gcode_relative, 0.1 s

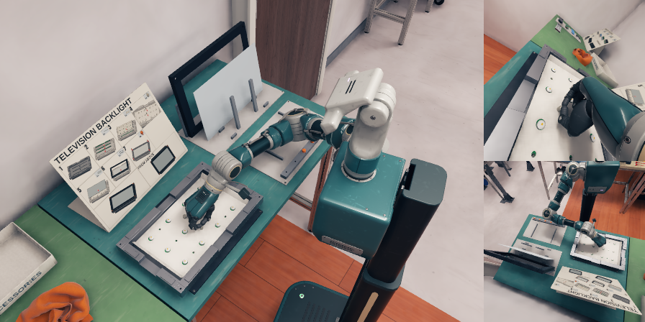R 461 88 30, 6 17 -98, 37 91 18, 0, tips 17 38 106, 19 51 108, 7 45 63, -11 43 56, -22 42 51. Base. Camera 29 692 1205, 27 -59 -76, -91 -42 -1

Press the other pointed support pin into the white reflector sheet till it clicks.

G91 G1 X6.4 Y-1.8 Z4.3
M100 (thumb) 0.1 -1.8 0.9
M100 (index) 0.0 2.0 1.0
